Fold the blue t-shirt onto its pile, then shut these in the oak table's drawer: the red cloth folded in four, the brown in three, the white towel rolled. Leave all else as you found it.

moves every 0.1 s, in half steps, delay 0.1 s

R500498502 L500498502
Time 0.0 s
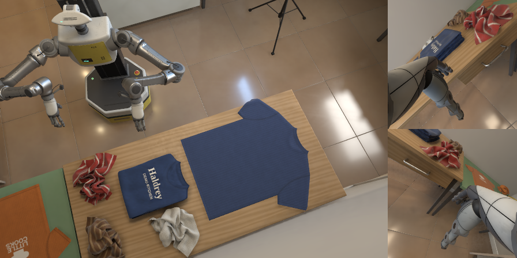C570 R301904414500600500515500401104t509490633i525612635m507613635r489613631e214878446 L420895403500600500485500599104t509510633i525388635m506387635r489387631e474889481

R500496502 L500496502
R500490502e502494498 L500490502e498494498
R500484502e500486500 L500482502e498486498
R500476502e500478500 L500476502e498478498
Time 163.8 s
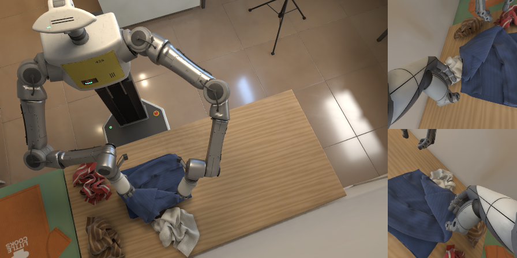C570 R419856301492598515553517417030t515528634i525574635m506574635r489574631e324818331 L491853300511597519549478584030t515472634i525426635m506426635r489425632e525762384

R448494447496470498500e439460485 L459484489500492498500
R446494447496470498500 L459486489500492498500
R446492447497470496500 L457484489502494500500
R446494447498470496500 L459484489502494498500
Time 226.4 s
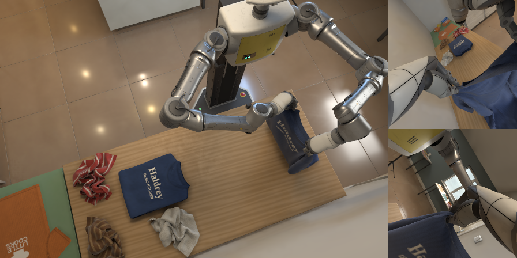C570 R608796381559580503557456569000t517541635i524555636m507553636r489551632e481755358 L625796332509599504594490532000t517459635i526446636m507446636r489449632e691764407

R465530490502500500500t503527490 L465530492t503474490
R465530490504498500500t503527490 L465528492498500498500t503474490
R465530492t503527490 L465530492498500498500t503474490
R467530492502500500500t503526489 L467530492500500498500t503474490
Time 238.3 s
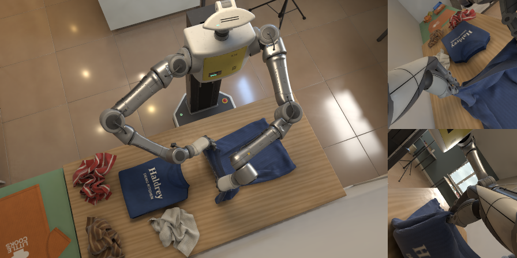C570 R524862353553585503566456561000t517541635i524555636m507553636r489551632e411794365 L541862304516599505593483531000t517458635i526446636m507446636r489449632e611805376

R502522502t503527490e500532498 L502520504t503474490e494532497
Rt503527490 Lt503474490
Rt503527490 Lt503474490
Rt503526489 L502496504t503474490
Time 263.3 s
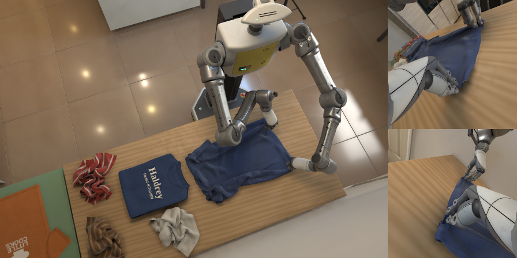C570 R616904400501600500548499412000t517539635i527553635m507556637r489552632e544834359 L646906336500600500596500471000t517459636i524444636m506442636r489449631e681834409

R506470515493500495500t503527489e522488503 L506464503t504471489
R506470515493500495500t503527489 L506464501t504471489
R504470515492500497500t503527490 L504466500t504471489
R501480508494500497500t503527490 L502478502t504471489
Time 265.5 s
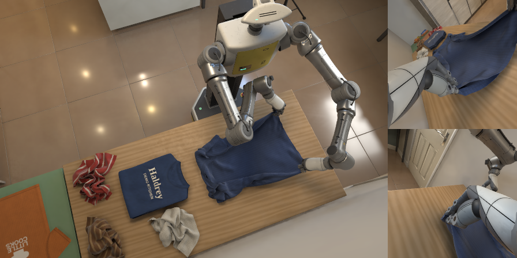C570 R622880412511599491578486439000t517539635i527553635m507556637r489551632e554816357 L652880329500600500600500501000t517459636i524444636m506442636r489449631e692821411

R502464520500472498500t503527489e487454488 L510464481498482500500t504472489
R504464521498472498500t503527489e491446489 L510462481498482500500t504472489
R505466523498472496500t503527490e513398495 L510464481500484500500t504472489
R504470519500476496500t503527490e548326518 L510470485500486500500t504472489
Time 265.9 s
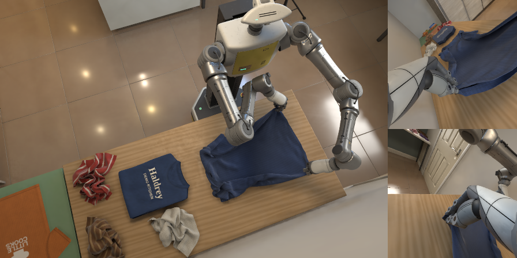C570 R623872416514599493589484457000t517540635i527553635m507556637r489551631e553806355 L655872324500600500599500514000t517459636i524444636m506442636r489449631e693817410

R500476514502480498500t503527489e552326536 L508474487498488500500t504472489
R499480512502486502500t503527489e527386529 L507478491498490500500t504472489
R497488506500492502500t503527489e505450513 Lt504472489
Rt503527490e494486499 L496496500t504472489
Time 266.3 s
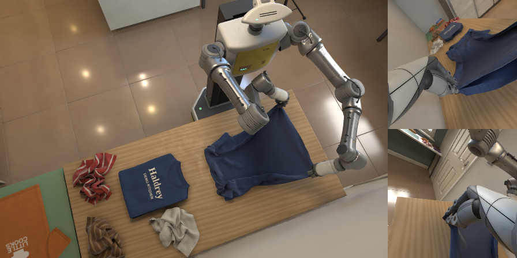C570 R624867420517598495594482471000t517540635i527553635m507556637r489551631e563775360 L658867321500600500597500523000t517458636i524444636m506442636r489449631e693814410

Rt503527490 Lt504472489
Rt503527490 Lt504472489
Rt503527489 Lt504472489
Rt503527489 Lt504472489
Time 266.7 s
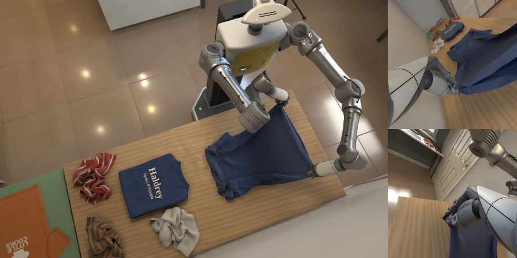C570 R624867419517598495595483473000t517540636i527553636m507556637r489551631e563774361 L657867320500600500597500524000t517458636i524444636m506442636r489449631e693813410

R497498506t503527489e502490502 Lt504472489
R497498506t503527489 L498498504t504472489
Rt503527489 Lt504472489
Rt503527489 Lt504472489
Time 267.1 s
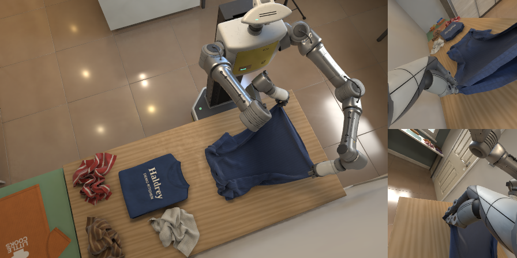C570 R624867420517598495595483473000t517540635i527553635m507556637r489551631e565773362 L658867320500600500597500524000t517458636i524444636m506442636r489449631e693814410

Rt503527489 Lt504472489
Rt503527489 Lt504472489
Rt503527489 Lt504472489
Rt503527489 Lt504472489
R498498502t503527489 Lt504472489
R500500502t503527489 L500500502t504472489
R513510506500498500500t503527489 L513510506500498500500t504472489
R527522511500494500500t503527489 L527522511500496500500t504472489
R535528514500492500500t503527489e520524504 L535528514500496500500t504472489
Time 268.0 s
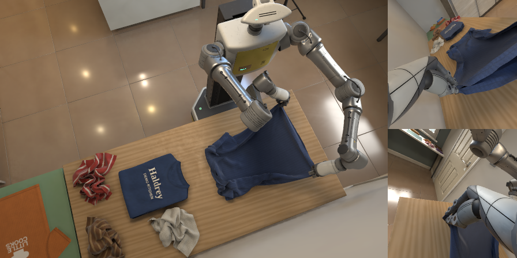C570 R626869420517598495595483474000t517540635i527553635m507556637r489551631e566774362 L660868321500600500597500525000t517458636i524444636m506442636r489449631e693814410

R535528514500492500500t503527489e520522504 L537528514500496498500t504472489
R533528512500492498500t503527489e519524506 L535528512500494498500t504472489
R533528512500492498500t503527489 L533526512t504472489
R531532512500496498500t503527489 L531530514500496500500t504472489
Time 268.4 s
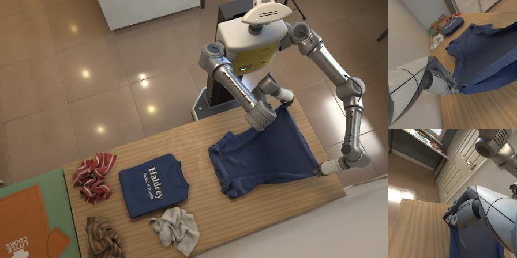C570 R634875423517598496596483480000t517540635i527553635m507556637r489551631e571779364 L668875323500600500596500528000t517458636i524444636m506442636r489449631e696817414

R529536511t503527489 L529534513t504472489
R529538513500500496500t503527489 L529536511t504472489
R529538513t503527489e511558505 L531538512500498498500t504472489
R529536511t503527489e504566500 L529536511500496498500t504472489
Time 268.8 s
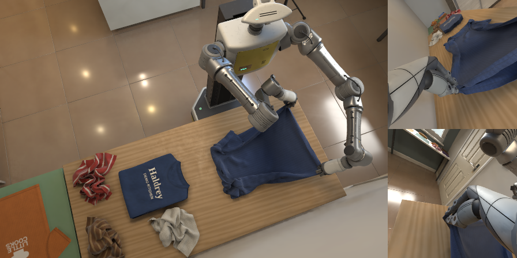C570 R642884426518598497596481481000t517540635i527553635m507556637r489551631e576788366 L675884326500600500596500530000t517458636i524444636m506442636r489449631e697821416

R529536511498500496500t503527489e505562505 L529536511t504472489
R529538513t503527489e511550509 L529536513498498500500t504472489
R527538511t503527489e512546514 L527536513498498500500t504472489
R519538508500500498500t503527489e499554506 L521538511t504472489
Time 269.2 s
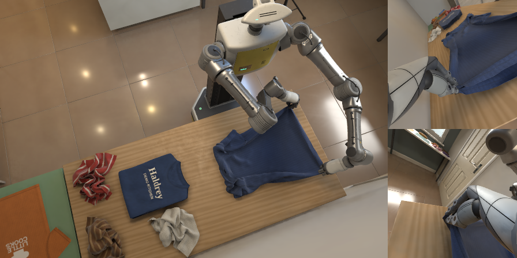C570 R649893428520598496596480481000t517540635i527553635m507556637r489551631e579801368 L683892328500600500595500532000t517458636i524444636m506442636r489449631e698825418

R511538505t503527489e484566498 L511538507t504472489
R508540503t503527489e476574497 L505538505t504472489
R507540505t503527489e476574501 L505538505t504472489
R507540505t503527489e485558506 L507540507t504472489
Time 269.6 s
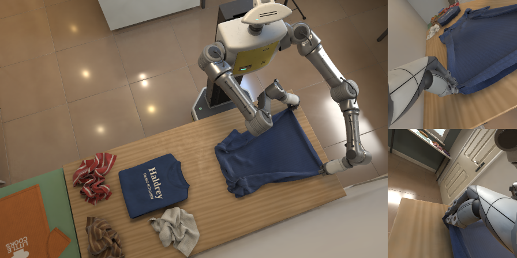C570 R652902429520598496596480481000t517540635i527553635m507556637r489551631e577814369 L686902329500600500595500532000t517458636i524444636m506442636r489449631e695829417

R507536505t503527489e487552509 L509536507t504472489
R503522504t503527489e487536505 L503520506t504472489
Rt503527489 Lt504472489
Rt503527489 Lt504472489
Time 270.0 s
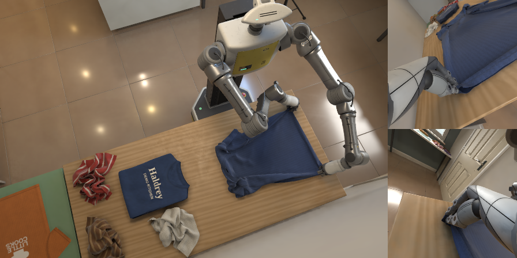C570 R654908430520598496596479481000t517540635i527553635m507556637r489551631e575825371 L688908330500600500595500532000t517458636i524444636m506442636r489449631e691831415

Rt503527489 Lt504472489
Rt503527489 Lt504472489
Rt503527489 Lt504472489
R498498500t503527489 L496496502t504472489
Rt503527489 Lt504472489
R496498500t503527489 L496496502t504472489
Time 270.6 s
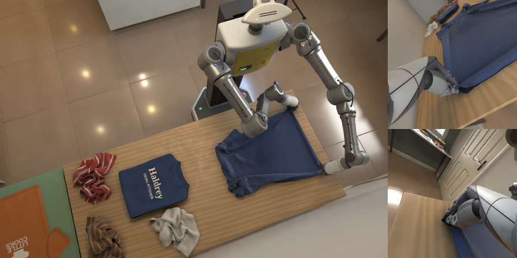C570 R654908430520598496596479481000t517540635i527553635m507556637r489551631e574825370 L687908330500600500595500532000t517458636i524444636m506442636r489449631e691831415

Rt503527489 Lt504472489
Rt503527489 Lt504472489
Rt503527489 Lt504472489
Rt503527489 Lt504472489
Rt503523491i495489495m499491495r500502500 Lt503475490i498513495m500508496r500498501
Rt501510495i498500499m499501497r500508500 Lt501490495i501499500m500499498r500491501
Rt499495498i499513500m499512500r500516500 Lt499506498i501489500m500490499r500484501
